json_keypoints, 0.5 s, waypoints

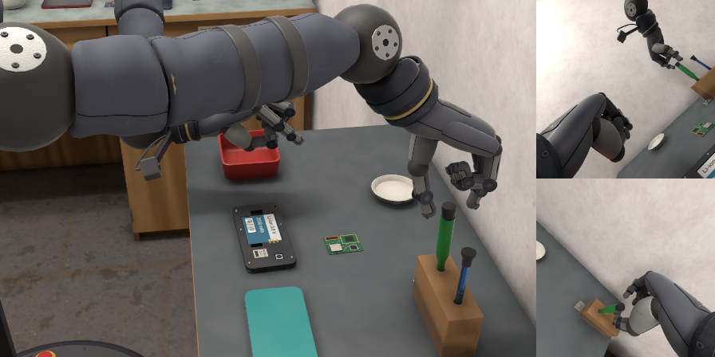R 665 -230 1039, 8 -13 -99, 95 31 4, 22, tips 15 21 124, 16 73 126, 6 43 75, -10 40 66, -22 39 59. L 485 -13 987, 87 8 -49, -50 13 -86, 0, tips 21 -44 80, 18 -48 125, 6 -43 74, -10 -40 67, -22 -39 60. Base. Camera 509 -868 1489, -6 83 -56, 100 7 -1
{"right": {"points": [654.3, -214.2, 1157.7, 644.4, -236.8, 1038.4, 684.6, -223.8, 1040.1], "thumb": [15.1, 20.8, 124.5], "index": [15.5, 72.7, 125.6], "middle": [5.6, 43.4, 74.6], "ring": [-10.0, 40.1, 66.2], "little": [-21.6, 39.4, 59.4]}, "left": {"points": [381.0, -23.1, 1046.1, 480.0, -12.2, 978.5, 490.0, -14.7, 995.6], "thumb": [20.9, -44.3, 80.3], "index": [17.6, -47.9, 124.6], "middle": [6.0, -43.4, 74.3], "ring": [-10.1, -39.8, 66.6], "little": [-22.3, -38.7, 59.9]}, "base": [0.0, 0.0, 0.000]}

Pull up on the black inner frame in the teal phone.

{"right": {"points": [654.5, -214.2, 1181.2, 644.1, -236.8, 1061.9, 684.6, -223.7, 1063.5], "thumb": [15.2, 20.8, 124.5], "index": [15.3, 72.6, 125.5], "middle": [6.0, 43.5, 74.5], "ring": [-10.0, 40.1, 66.3], "little": [-21.4, 39.4, 59.5]}, "left": {"points": [380.7, -23.5, 1046.1, 479.7, -12.3, 978.5, 489.7, -14.8, 995.6], "thumb": [21.0, -44.0, 79.8], "index": [17.2, -47.6, 124.3], "middle": [6.0, -43.2, 74.8], "ring": [-10.1, -39.9, 66.5], "little": [-22.1, -38.9, 60.0]}, "base": [0.2, -0.1, 0.000]}
